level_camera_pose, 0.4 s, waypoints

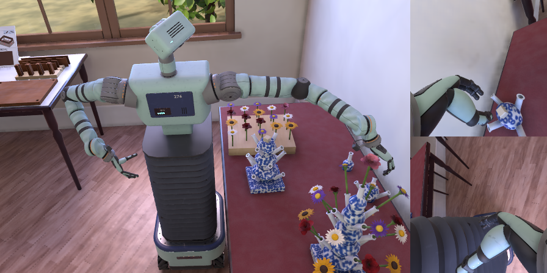R -384 1009 1137, 92 23 32, -2 84 -54, 81, tips 13 -10 103, 18 89 104, 3 90 105. L 626 919 944, 0 100 1, -85 -1 53, 36, tips 13 -15 104, 20 -63 105, 5 -64 106. Base. Camera 1781, -4 60 80, 100 6 0
R404752534592523532498584446081t500500500i500500500m500500500 L656730486500600501415499553036t500500500i500500500m500500500 B500500500

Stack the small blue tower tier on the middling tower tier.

R404752534592523532498584445081 L656737486500600500415500553032t500497500m500502499
